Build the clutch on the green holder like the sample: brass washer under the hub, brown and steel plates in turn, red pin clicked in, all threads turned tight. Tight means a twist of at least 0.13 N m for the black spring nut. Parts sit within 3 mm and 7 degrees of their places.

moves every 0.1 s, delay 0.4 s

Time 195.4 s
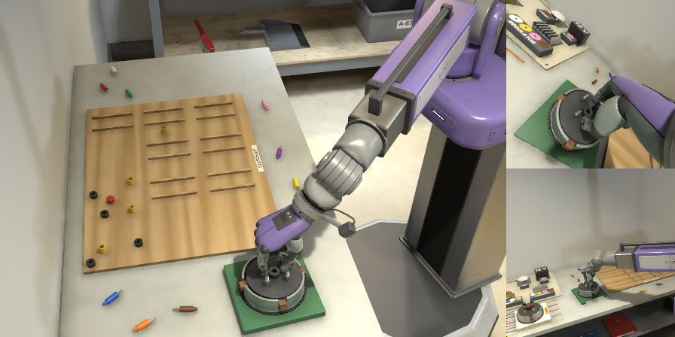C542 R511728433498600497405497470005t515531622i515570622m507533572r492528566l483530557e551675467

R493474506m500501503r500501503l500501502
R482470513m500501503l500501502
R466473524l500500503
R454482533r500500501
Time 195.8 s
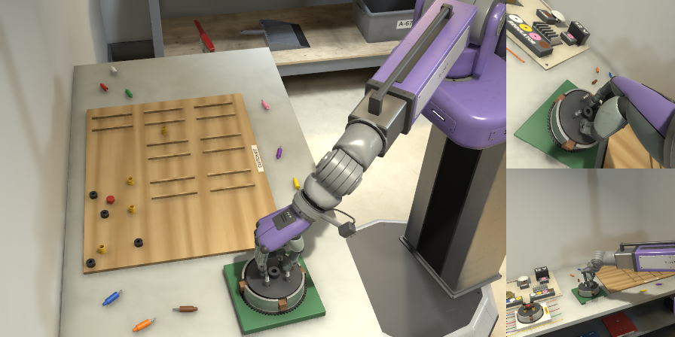C542 R511727433498600497405497470012t515526621i515571622m507535583r492530574l482532566e551675467

R446491538
R443496540501500500500
R442498540
R442499540501500500500
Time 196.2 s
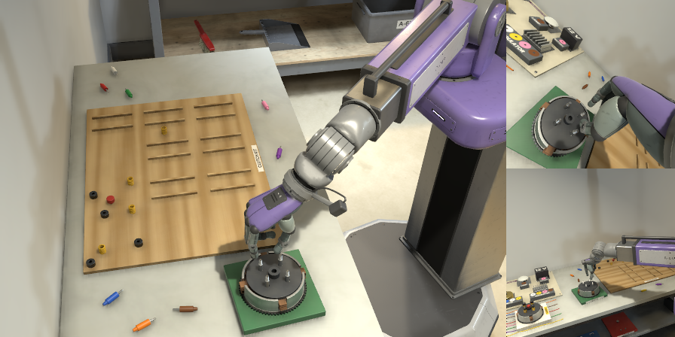C542 R504717437498600497405497470012t515526621i515570622m507536586r492531577l482532569e546666471

R442499541
R442500541501500500500
R443500541
R443499540501499500500
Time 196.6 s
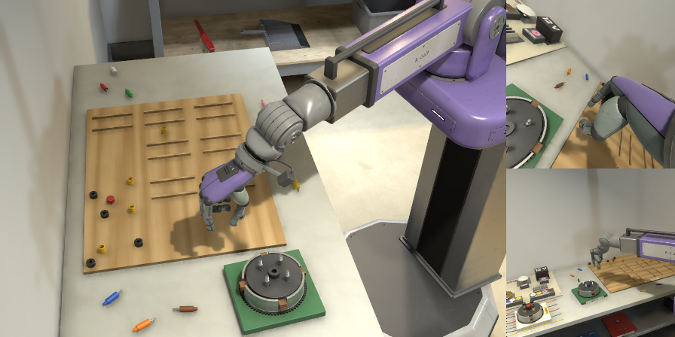C542 R483715452499600498405498470012t515526621i515570622m507536587r492531578l482532570e528664482

R444499540
R443499540
R444502539501500500500
R444506540
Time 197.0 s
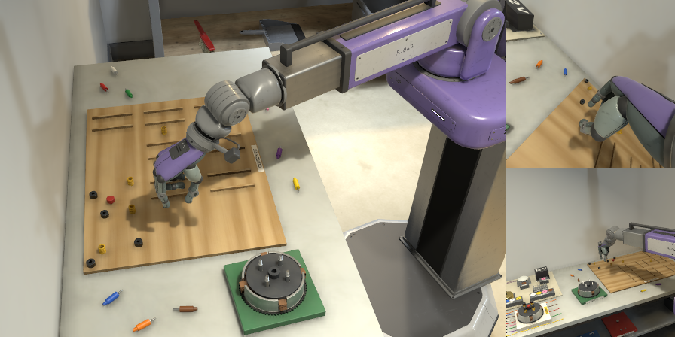C542 R460715468499600499405499470012t515526621i515570622m507536587r492531578l482532571e507664494

R450517535
R460528529
R475533518
R489531510
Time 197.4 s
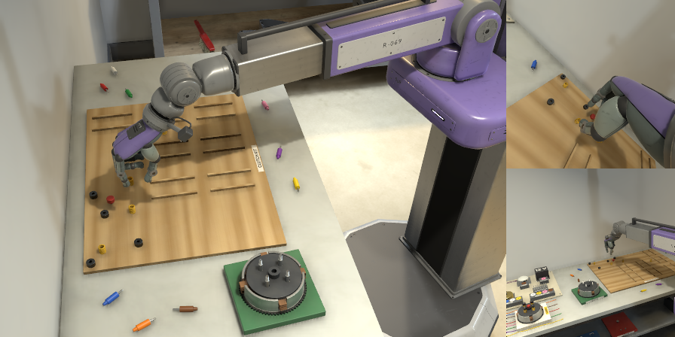C542 R438715483500600499405500469012t515526621i515570622m507536587r492531578l482532571e486664506

R498520503
R501510501
R501502500
hold
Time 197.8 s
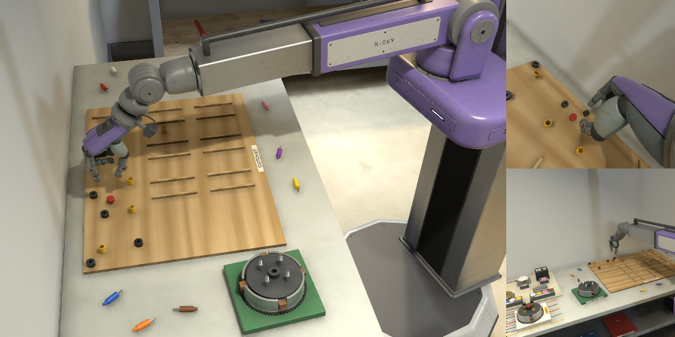C542 R422723494501600500405500468012t515526621i515570622m507536587r492531578l482532571e470673515

hold
hold
R500499501
hold
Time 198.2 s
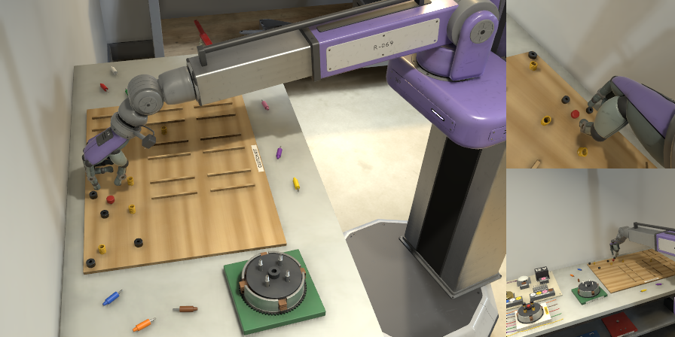C542 R420731495500600500405500469012t515526621i515570622m507536587r492531578l482532571e469678515

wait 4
R502499500
hold
hold
hold
R502507497
R503516494
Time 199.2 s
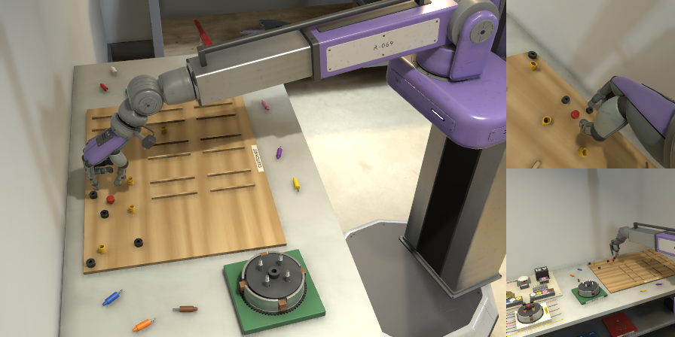C542 R420731495500600500405500469012t515526621i515570622m507536587r492531578l482532571e469678515

R503520494
R502518497
R501510500
R501504501
hold
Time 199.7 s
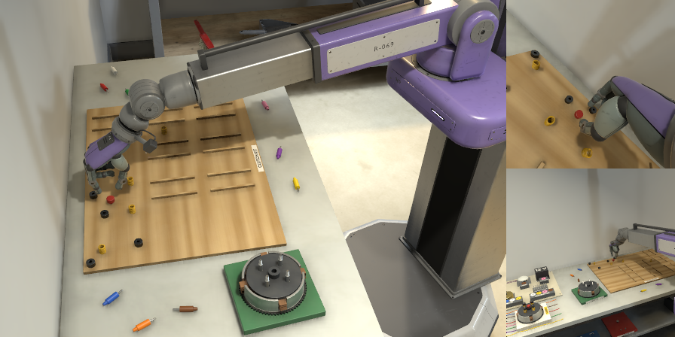C542 R421733494500600500405500469012t515526621i515570622m507536587r492531578l482532571e470681514

hold
hold
Rt500502500i500501500
Rt500504500i500500501
